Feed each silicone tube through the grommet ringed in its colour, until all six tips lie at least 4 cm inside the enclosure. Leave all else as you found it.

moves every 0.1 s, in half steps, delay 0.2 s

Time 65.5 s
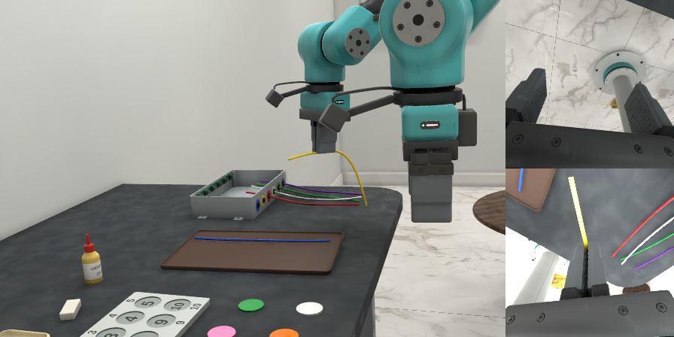C512 R528558522492600497463500593003 L541551405500600500525500597094

R490572546501576504500
R475582548501562502500
R467574540501536502500
R466558528501512502500
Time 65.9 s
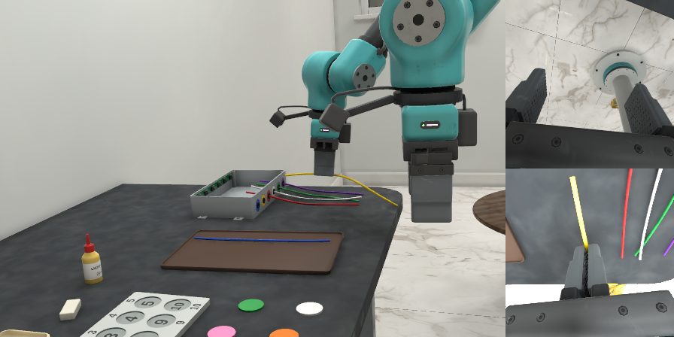C512 R527572533491600503525500597003 L541551405500600500525500597094

R471540516
R482524509
R489514505
R492508502
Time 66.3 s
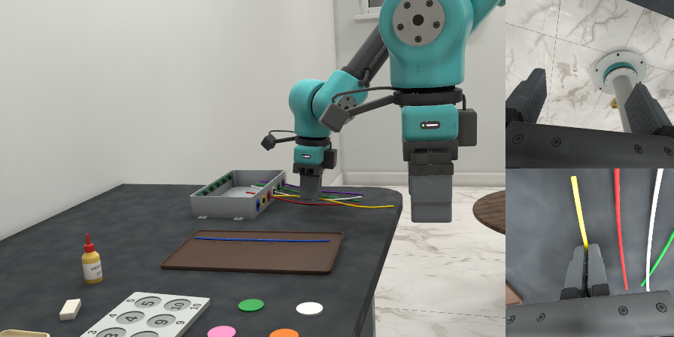C512 R521583538490599503535500594003 L541551405500600500525500597094

R496504501
hold
hold
hold
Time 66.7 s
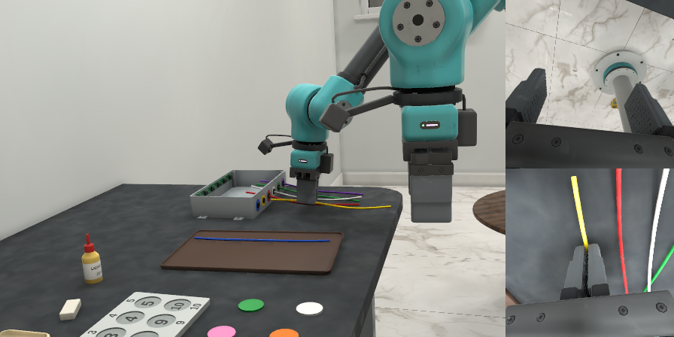C512 R519585539490599504535500594003 L541551405500600500525500597094

R496500499
R490502501
R490502501
R492502502
R492502502
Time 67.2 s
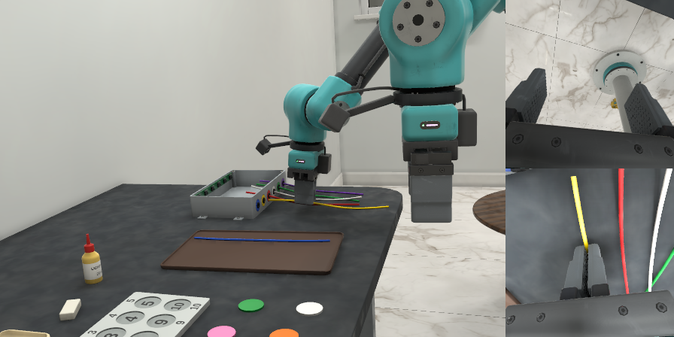C512 R518586539490599503535500594003 L541551405500600500525500597094

R492500502
R492500502
R492500502
R492500502
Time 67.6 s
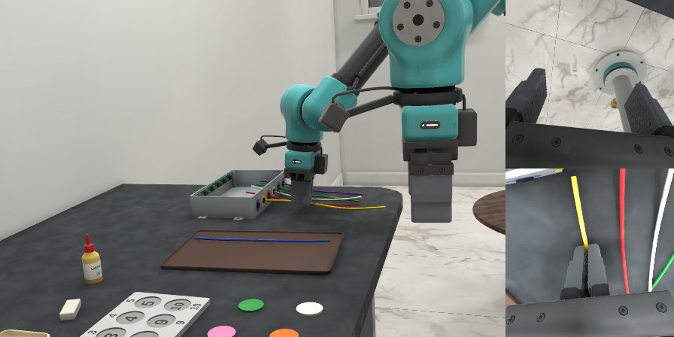C512 R516586539490599504535500594003 L541551405500600500525500597094

R494500502
R497500503
hold
R500500500
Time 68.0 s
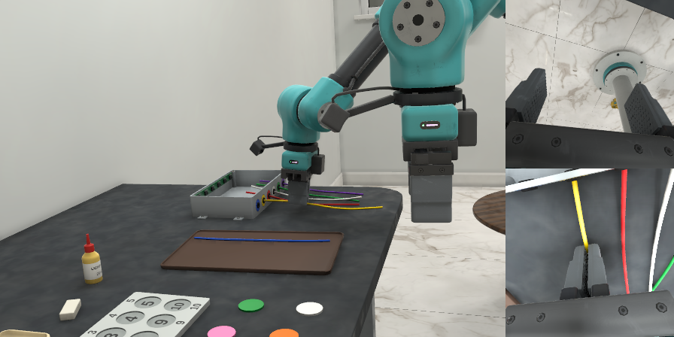C512 R515586539490599504535500594003 L541551405500600500525500597094

hold
R498500501
R489500505
R480500510
R472500512
R468502513
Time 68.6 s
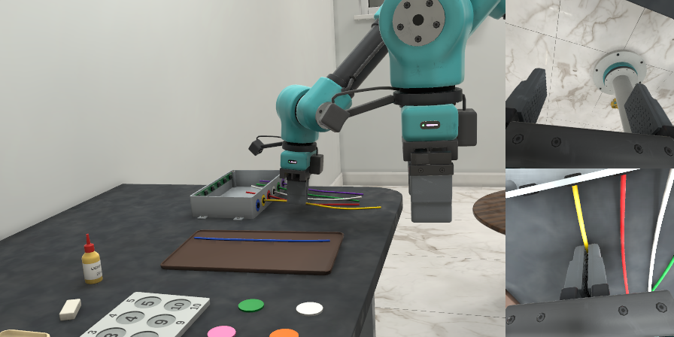C512 R514586540490599504535500594003 L541551405500600500525500597094

R467502515
R469500515
R472498512
R479500508
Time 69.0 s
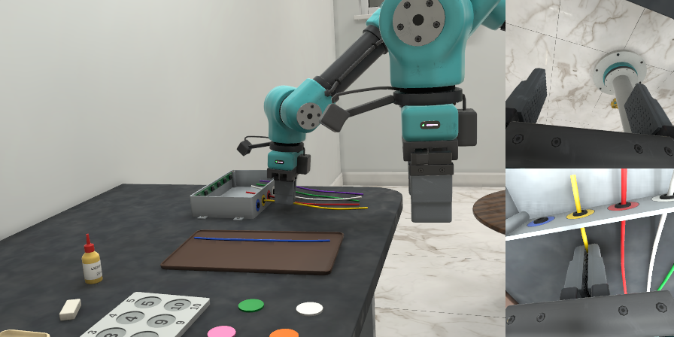C512 R507586543490599503535500594003 L541551405500600500525500597094

R487500506
hold
hold
hold
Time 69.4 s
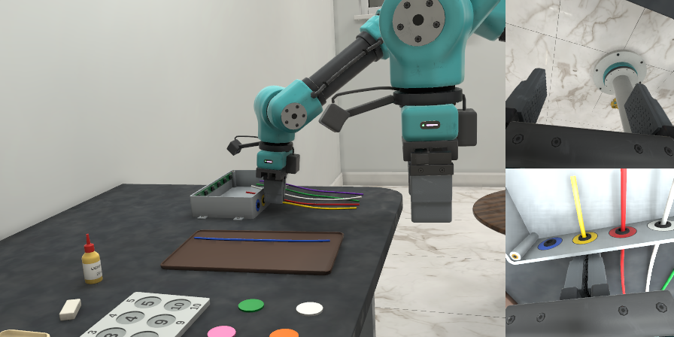C512 R502586545490599504535500594003 L541551405500600500525500597094

R500500500500500500513
hold
hold
hold
hold
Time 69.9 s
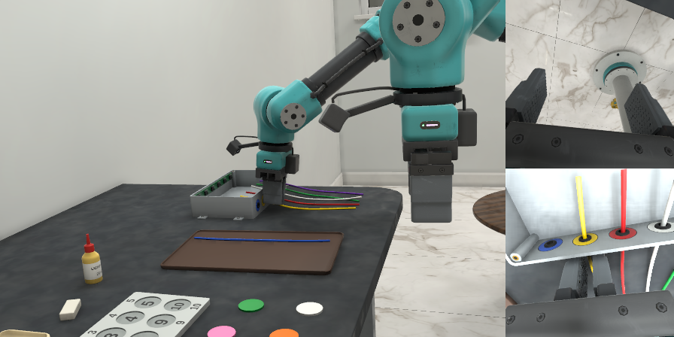C512 R502586545490599504535500594015 L541551405500600500525500597094

hold
R504486499
R509468496500498500500
R516444490500488500500
R520428482499472498500
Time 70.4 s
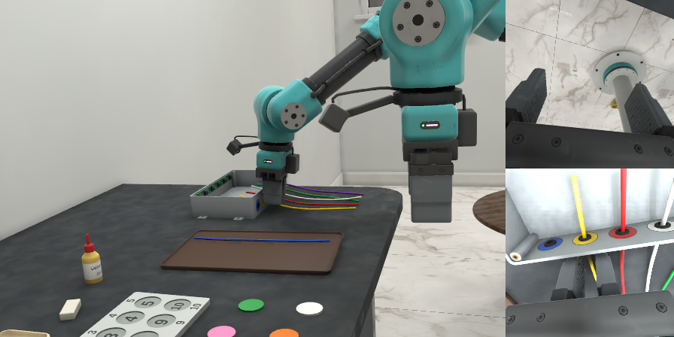C512 R503585544490599504535500594016 L541551405500600500525500597094

R524428475499444498500
R527438468499420496520
R528450464501410496500
R529460455501408496500
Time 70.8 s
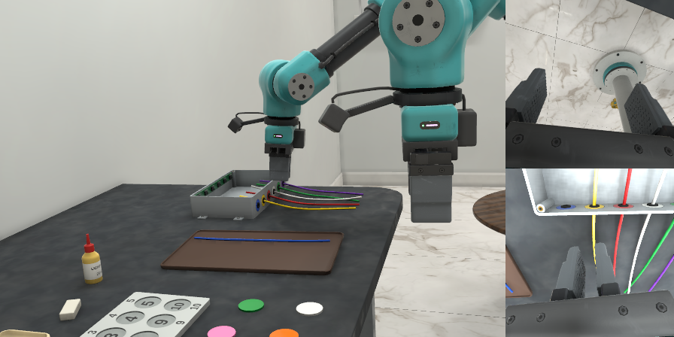C512 R506573542490599502519500598016 L541551405501600500525500597094

R532468448501406496500
R531480444501406498500
R527492439501408498500
R523502440501408498500
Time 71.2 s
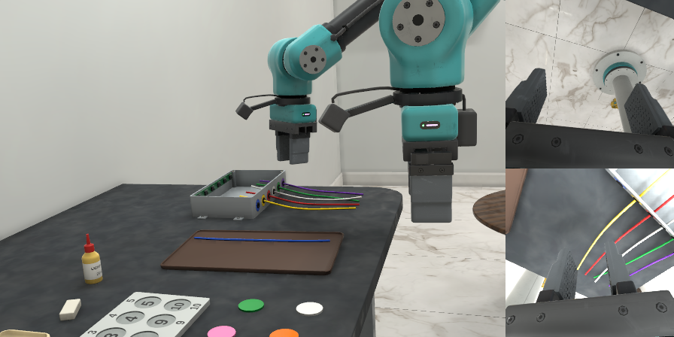C512 R514562532494600497445500584036 L541551405501600500525500597094

R515510438501408498500
R504518439501408498500
R494526439502408499500
R487532443502408499500
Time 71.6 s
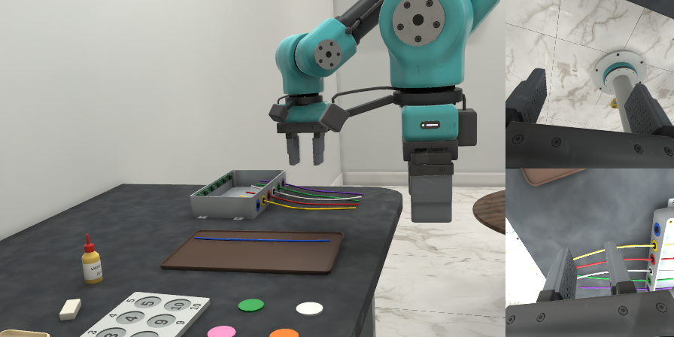C512 R519561520498600495407500536036 L541551405500600500525500597094

R479534445502406501500
R475536451502408501500
R471538454502406501500
R468540459503410503500
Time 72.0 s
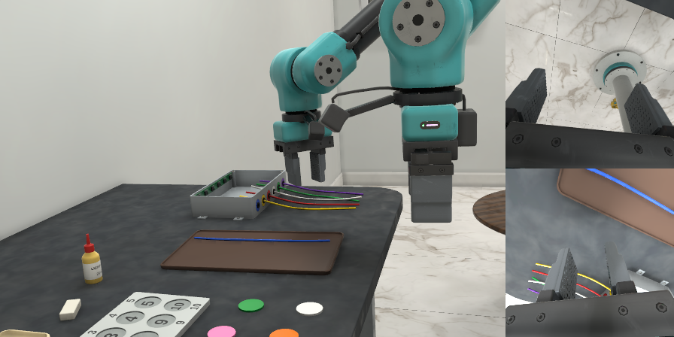C512 R516568506501600497409500460036 L541551405500600500525500597094

R466540459501418504500
R467538461501432502500
R470534471501456502500
R478524481501482502500
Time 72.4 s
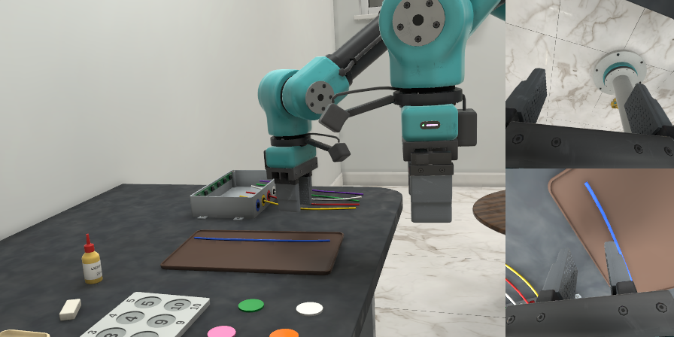C512 R510576496501600500453500412036 L541551405500600500525500597094

R487512489
hold
R500502500500500500500
hold
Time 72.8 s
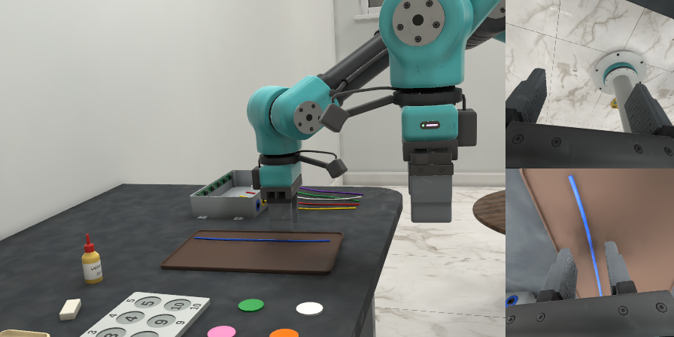C512 R505582491500600501473500404036 L541551405500600500525500597094

R500500500500500500476
R500502500
R500508500
R500512500
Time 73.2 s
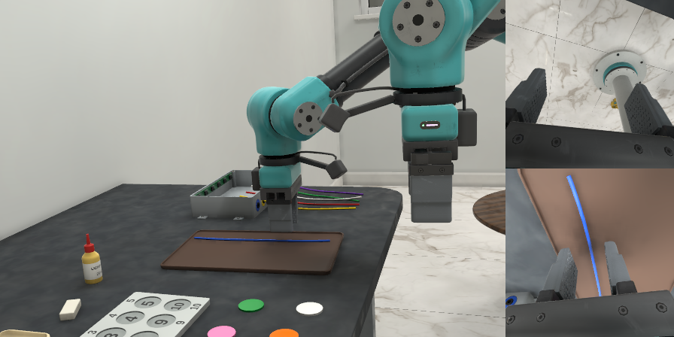C512 R505582491500600501473500404034 L541551405500600500525500597094

R500510500
R500510500
R500510500
R500510500
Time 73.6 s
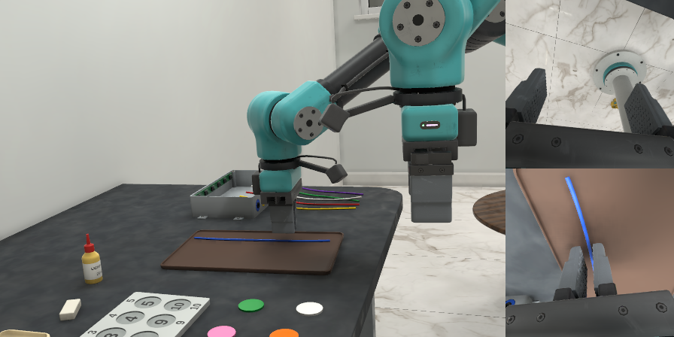C512 R505584491500600501473501404012 L541551405500600500525500597094

R498508501
R498510501
R500510500
R502510499
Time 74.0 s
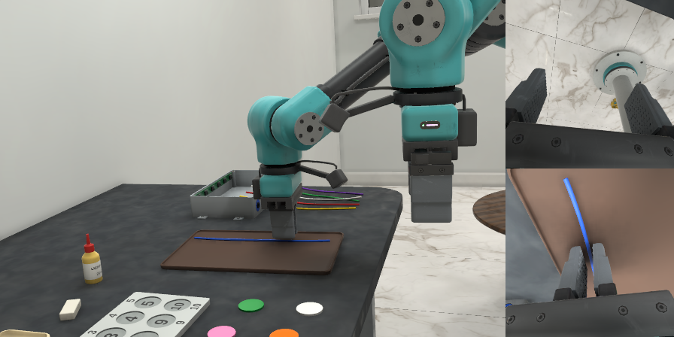C512 R505586491500600501473500404012 L541551405500600500525500597094

R500510500
R500508500
R500506500
R500504500
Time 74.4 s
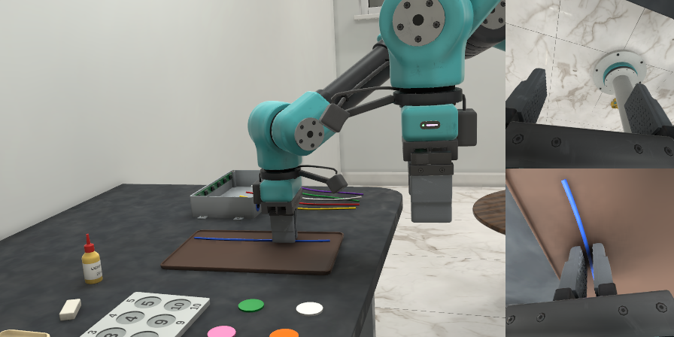C512 R505588491500600501473500404012 L541551405500600500525500597094

R500504500
R500500500
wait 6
R500498500498500499488
hold
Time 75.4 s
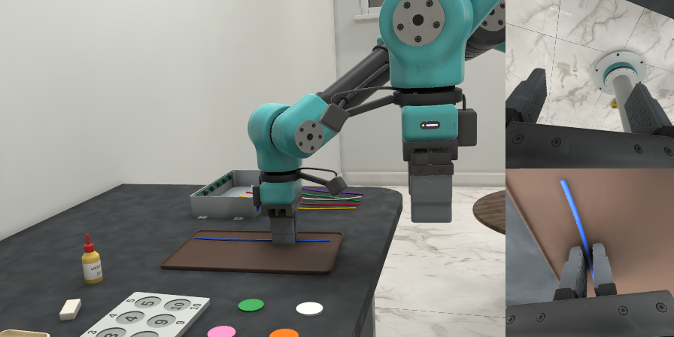C512 R505589491500600501473500404012 L541551405500600500525500597094

R500500500500500500500
hold
hold
hold
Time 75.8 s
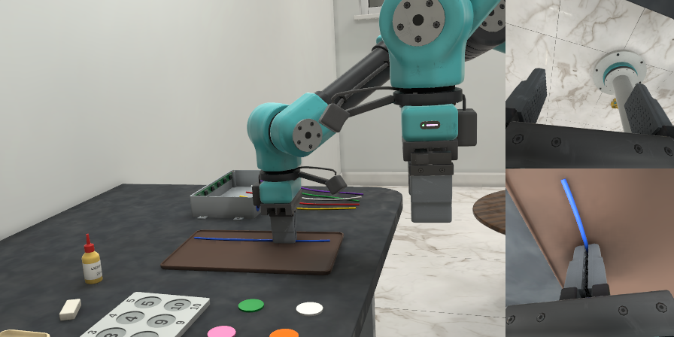C512 R505589491500600500473500404003 L541551405500600500525500597094

R500482500
R500462500
R502432501501502502500
R505414505502510499500
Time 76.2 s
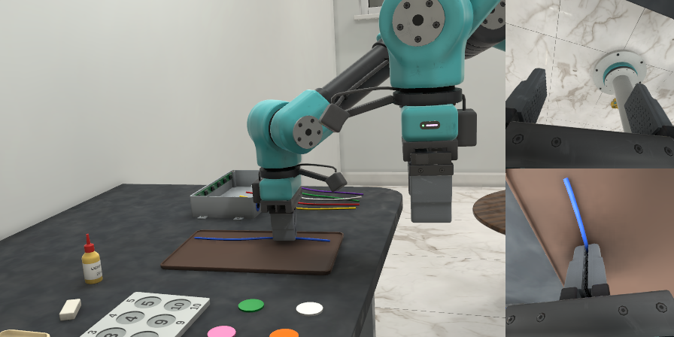C512 R505586491500600500473500404003 L541551405500600500525500597094

R506400507499540498500
R508408508499572496500
R511420511499588498500
R514430515499594498500
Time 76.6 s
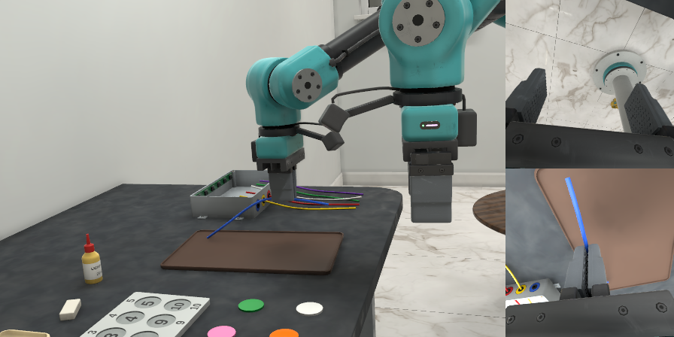C512 R506570492500600500460500409003 L541551405501600500525500597094

R520440522498594499500
R527448530496596499500
R535464538496594499500
R541480547498596499500
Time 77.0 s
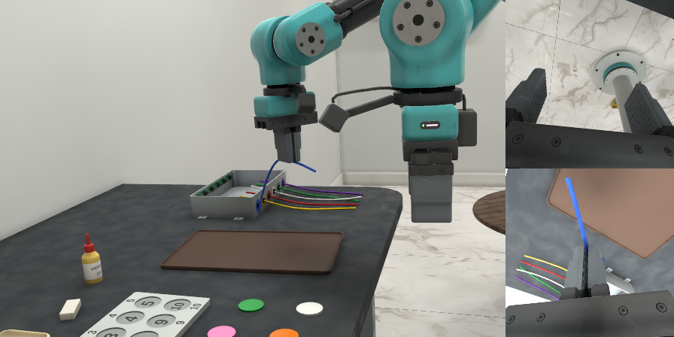C512 R510553496500600498407500463003 L541551405500600500525500597094

R542498551498596499500
R542510551498596501500
R538522550498594501500
R534532549497596503500
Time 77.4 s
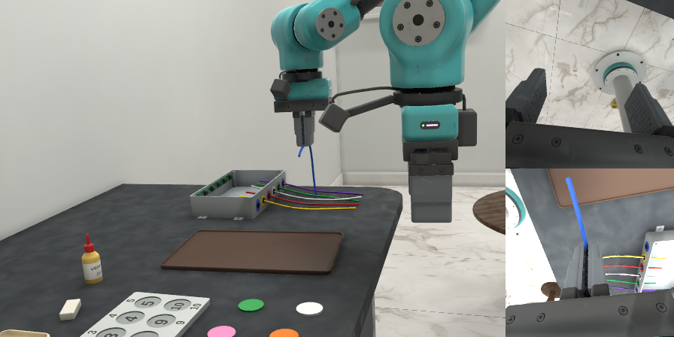C512 R518550506498600495406500535003 L541551405500600500525500597094

R527542547499596502500
R521544540499592502500
R512554536499592502500
R503556534501590504500
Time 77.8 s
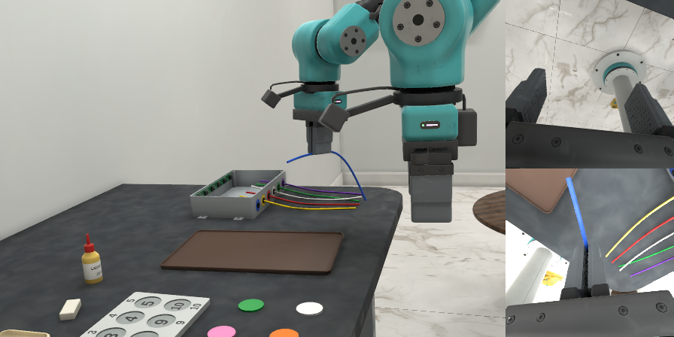C512 R525557516493600497453500588003 L541551405500600500525500597094

R491566536501588504500
R477576537501582504500
R467576533501556502500
R464566526501524502500
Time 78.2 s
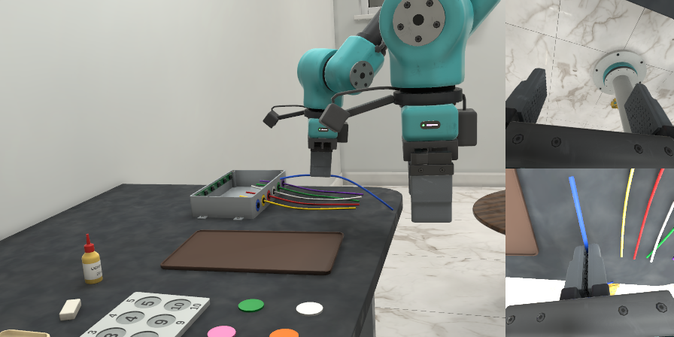C512 R524570524490600502517500599003 L541551405500600500525500597094

R468546519
R478530510
R485516506
R490510503
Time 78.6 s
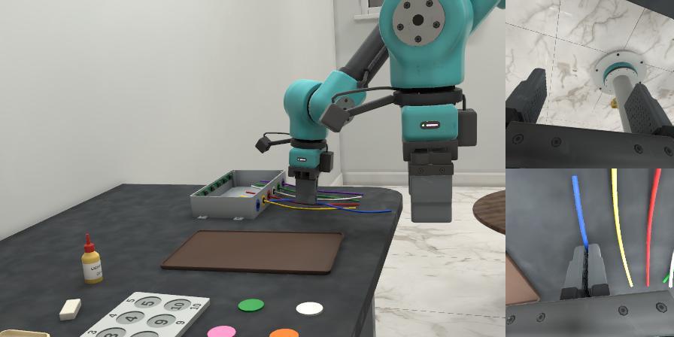C512 R517583530490599504535500594003 L541551405500600500525500597094

R494504502
hold
hold
hold
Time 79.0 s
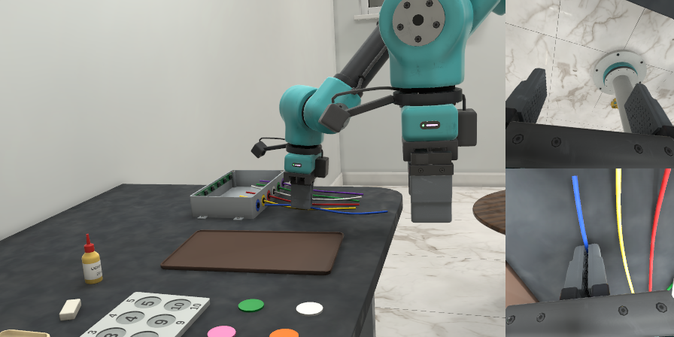C512 R516585530490599504534500594003 L541551405500600500525500597094

R498500501
R494500500
R492502500
R492502500
R494500502
R492500502
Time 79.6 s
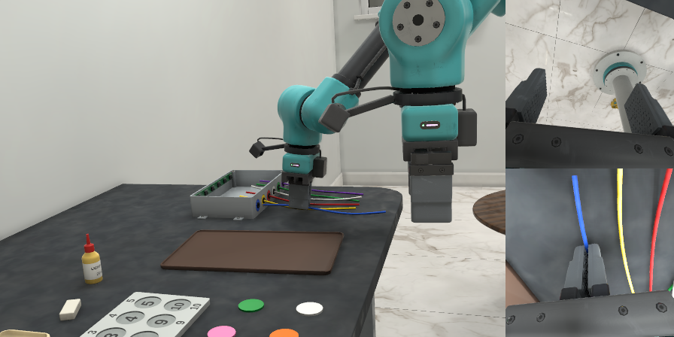C512 R514585530490599504534500594003 L541551405500600500525500597094

R492500502
R494500502
R495500503
R493500504
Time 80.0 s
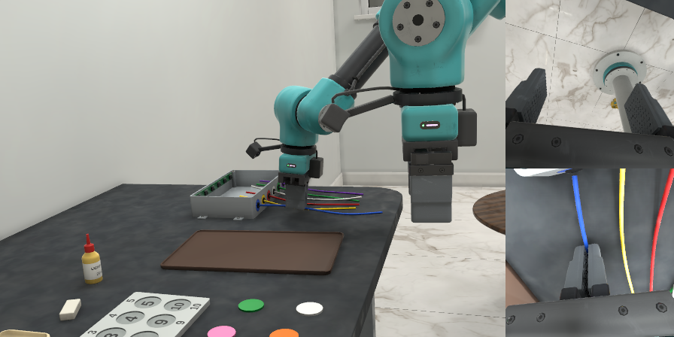C512 R513585530490599504534500594003 L541551405500600500525500597094

hold
hold
hold
R489502505498500501500
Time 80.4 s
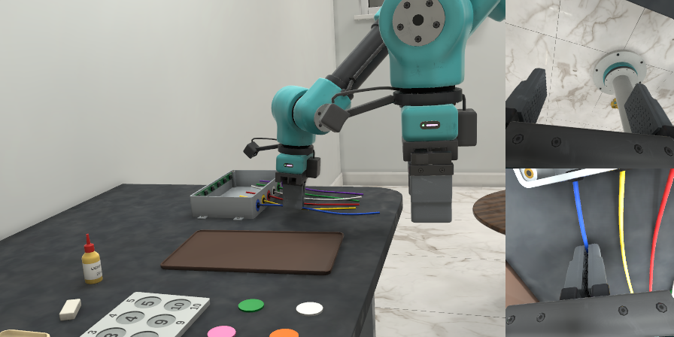C512 R512585531490599504534500594003 L541551405500600500525500597094

R480502510
R473504513
R469502515
R465500516
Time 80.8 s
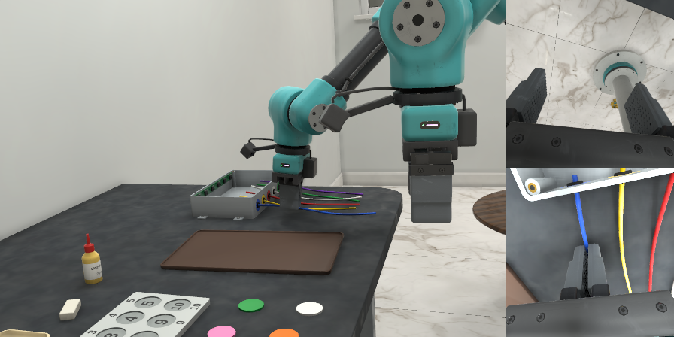C512 R509586532490599503534500594003 L541551405500600500525500597094

R468500513
R472500512
R478500510
R487500506500502500500
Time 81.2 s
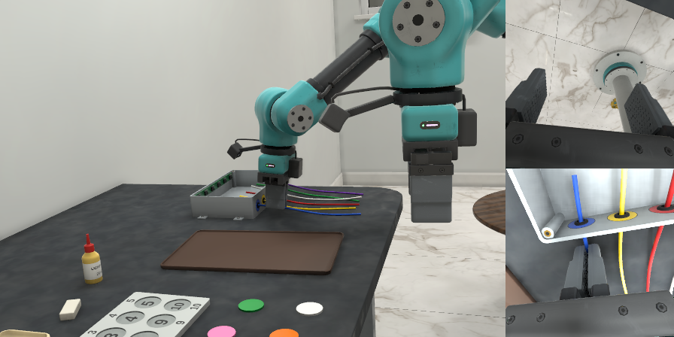C512 R502586535490599503534500594003 L541551405500600500525500597094

R496500501
hold
hold
R500500500500498500513
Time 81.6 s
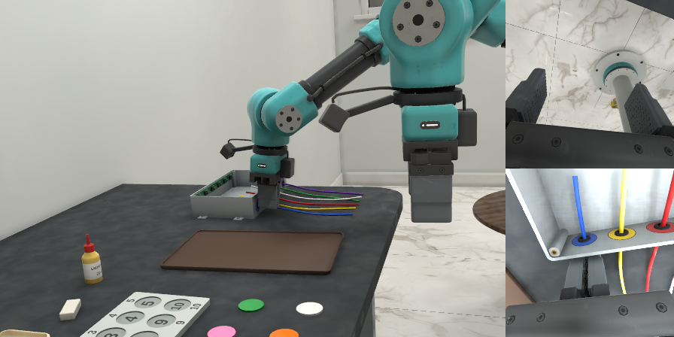C512 R499586536490599503535500594003 L541551405500600500525500597094

hold
hold
hold
hold
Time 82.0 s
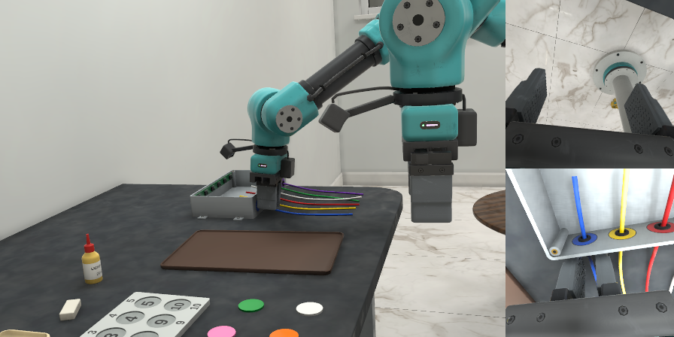C512 R499586536490599503534500594016 L541551405500600500525500597094

hold
R504488499
R510472497501500498540
R519450493498502494540
R529434486498502492540
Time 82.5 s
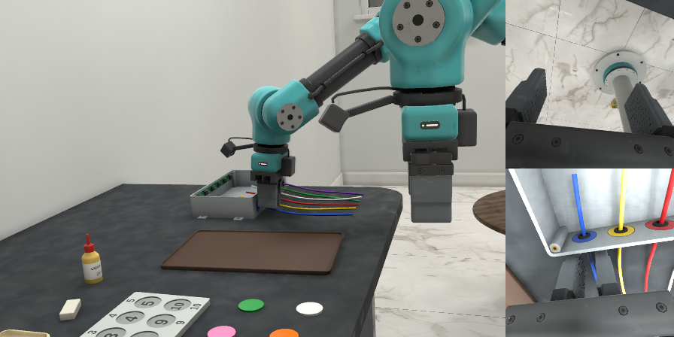C512 R500584536490599503534500594016 L541551405500600500525500597094

R539426483498500492540
R549426481496500493532
R555434481496500491500
R555444479497500490500
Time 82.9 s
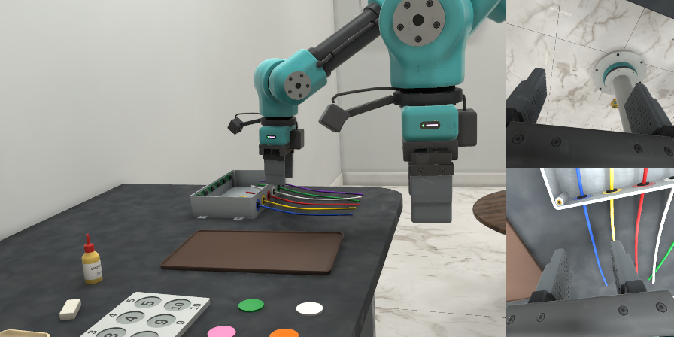C512 R507570533495600502535500594052 L541551405501600500525500597094

R543462482498500494500
R530476488
R513490494
hold
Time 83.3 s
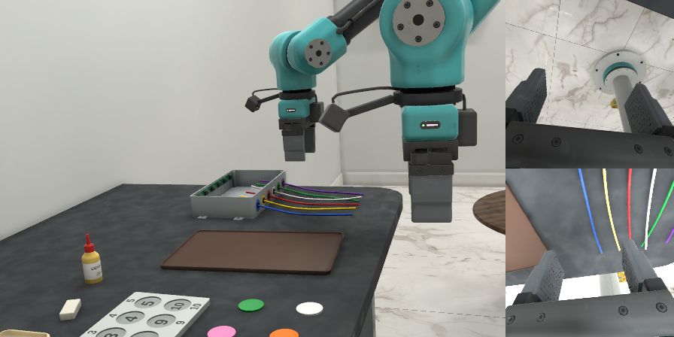C512 R518559530500600500535500594070 L541551405501600500525500597094

R500502500
hold
hold
hold
